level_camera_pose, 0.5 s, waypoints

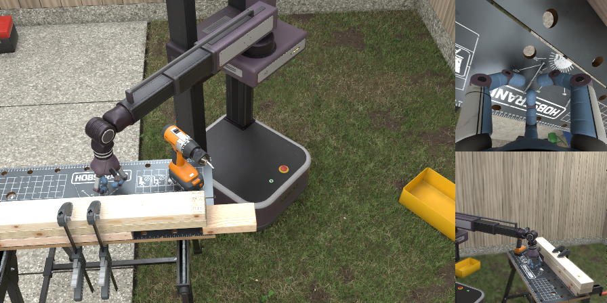R -424 1356 1110, -7 99 -9, -99 -8 -10, 22, tips 0 -19 132, 17 9 133, -17 10 133. Camera 2145, -1 73 68, 100 1 0
R394839528493599491401492490022t500500500i500500500m500500500

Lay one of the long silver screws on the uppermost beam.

R393839527500600500401500490023
